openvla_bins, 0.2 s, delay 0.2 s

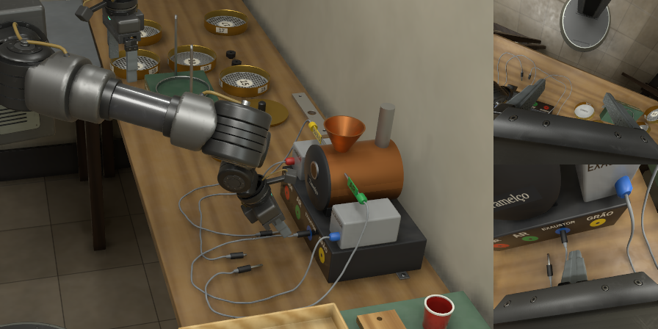R 82 143 1784, 48 64 59, 27 53 -80, 0. L -263 -213 1740, -5 84 54, -43 -51 75, 110. Camera 1159, 5 -84 -54

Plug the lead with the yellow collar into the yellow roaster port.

124 125 134 128 128 128 35 128 128 128 128 128 128 255
